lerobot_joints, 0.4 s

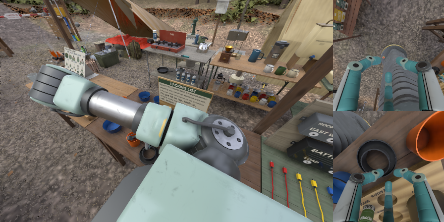R joints 104 -15 146 132 106 51 107, 322 -301 71, 0 0 -100, 45 -90 0, 27, tips 0 -22 147, 19 11 146, -19 11 146. L joints 120 67 -93 123 -114 131 -19, 353 331 383, 0 0 -100, 86 -50 0, 40, tips 0 28 147, 24 -14 147, -24 -14 147. Torso joints 415. Base. Head -59 45. Camera 67 -68 673, 36 -61 -71, -86 -51 0
{"right_j1.pos": 103.7, "right_j2.pos": -15.3, "right_j3.pos": 145.7, "right_j4.pos": 131.7, "right_j5.pos": 106.3, "right_j6.pos": 51.2, "right_j7.pos": 107.5, "right_grip.pos": 19, "right_thumb_x.pos": 0.0, "right_thumb_y.pos": -21.6, "right_thumb_z.pos": 146.7, "right_index_x.pos": 19.1, "right_index_y.pos": 11.1, "right_index_z.pos": 146.5, "right_middle_x.pos": -18.6, "right_middle_y.pos": 10.7, "right_middle_z.pos": 146.1, "left_j1.pos": 120.0, "left_j2.pos": 67.5, "left_j3.pos": -93.0, "left_j4.pos": 123.4, "left_j5.pos": -114.2, "left_j6.pos": 131.0, "left_j7.pos": -19.3, "left_grip.pos": 28, "left_thumb_x.pos": 0.0, "left_thumb_y.pos": 27.9, "left_thumb_z.pos": 146.7, "left_index_x.pos": 24.3, "left_index_y.pos": -13.8, "left_index_z.pos": 146.5, "left_middle_x.pos": -24.3, "left_middle_y.pos": -13.8, "left_middle_z.pos": 146.7, "t1.pos": 415.5, "forward.pos": 0.0, "left.pos": 0.0, "turn_left.pos": 0.0, "pan.pos": -59.0, "tilt.pos": 45.1}

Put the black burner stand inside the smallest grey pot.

{"right_j1.pos": 97.7, "right_j2.pos": -15.3, "right_j3.pos": 146.1, "right_j4.pos": 127.9, "right_j5.pos": 110.4, "right_j6.pos": 52.4, "right_j7.pos": 106.3, "right_grip.pos": 19, "right_thumb_x.pos": 0.0, "right_thumb_y.pos": -21.8, "right_thumb_z.pos": 146.8, "right_index_x.pos": 19.3, "right_index_y.pos": 11.4, "right_index_z.pos": 146.6, "right_middle_x.pos": -18.9, "right_middle_y.pos": 10.8, "right_middle_z.pos": 146.2, "left_j1.pos": 120.0, "left_j2.pos": 67.5, "left_j3.pos": -93.0, "left_j4.pos": 123.4, "left_j5.pos": -114.2, "left_j6.pos": 131.1, "left_j7.pos": -19.3, "left_grip.pos": 28, "left_thumb_x.pos": 0.0, "left_thumb_y.pos": 27.5, "left_thumb_z.pos": 146.7, "left_index_x.pos": 24.3, "left_index_y.pos": -14.3, "left_index_z.pos": 147.1, "left_middle_x.pos": -24.5, "left_middle_y.pos": -14.0, "left_middle_z.pos": 147.1, "t1.pos": 415.3, "forward.pos": 0.1, "left.pos": 0.1, "turn_left.pos": 0.0, "pan.pos": -59.0, "tilt.pos": 45.1}
